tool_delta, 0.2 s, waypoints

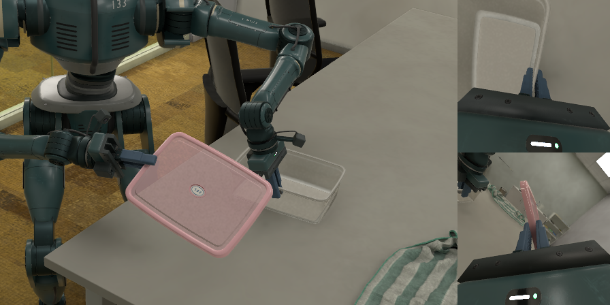R -94 747 1262, 95 -8 -29, -23 -83 -52, 11. L 195 894 1420, 34 94 -1, -42 15 -90, 7. Camera 959, 4 49 87, 100 -9 0

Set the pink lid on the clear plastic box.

R507493502501501497497 L488535492500500499493
